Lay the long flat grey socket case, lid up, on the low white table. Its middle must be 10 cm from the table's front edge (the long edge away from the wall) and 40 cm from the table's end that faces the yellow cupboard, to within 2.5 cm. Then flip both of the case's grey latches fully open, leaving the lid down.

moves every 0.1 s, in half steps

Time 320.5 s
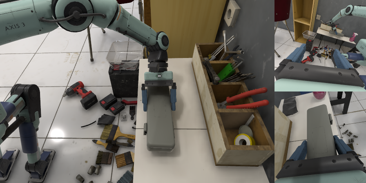C548 R512631346499569428400500501087e458547362 L327595433598520497498491400094e263520394

R520532450
R514524467
R509514482
R503504492
hold
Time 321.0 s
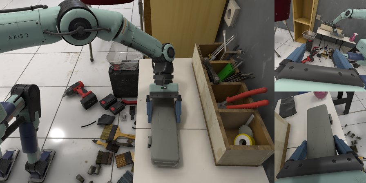C548 R515637338497569427400500503087e460553358 L327595433598520497498491400094e263520395

hold
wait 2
R500500500500500494500
R500504500502500488500
R500506500501498485500
R501506503500498487500
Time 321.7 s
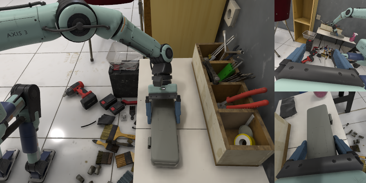C548 R515637338501570428400505503087e460550359 L327595433598520497498491400094e263520394

R499508502501498492500
R499510502
R500512500
R500514500
R500514500
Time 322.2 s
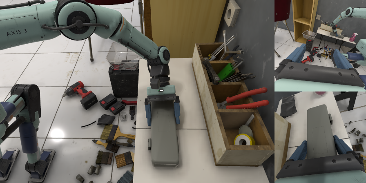C548 R516640338504570428400509502087e460550360 L327595433598520497498491400094e263520394

R500498500
hold
hold
hold
hold
hold
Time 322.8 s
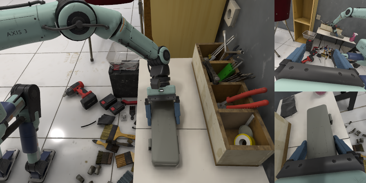C548 R516640338504570428400508502087e460550360 L327595433598520497498491400094e263520395

R500498500500500500510
R500500500
hold
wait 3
R499498502
R499484504501502503500
